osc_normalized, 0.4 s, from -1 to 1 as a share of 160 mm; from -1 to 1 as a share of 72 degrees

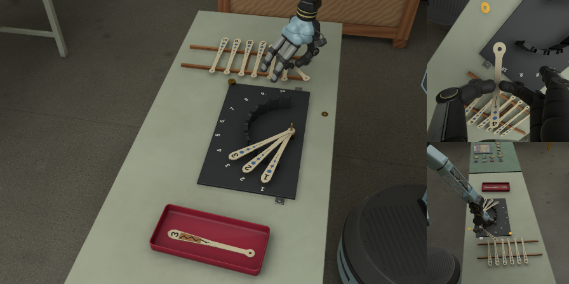R 524 -280 91, 13 6 -99, 92 37 14, 5, tips 0 -16 158, 30 94 177, 0 12 161, -30 95 176. Camera 855 937 1008, -3 -70 -71, -100 8 -4

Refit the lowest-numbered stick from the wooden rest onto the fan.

[0.191, 0.391, 0.051, 0.003, -0.004, 0.225, 1.00, 0.000, 0.000, 0.000, 0.000, 0.000, 0.000, 0.000, 0.000, 0.000, 0.000, 0.000, 0.000]
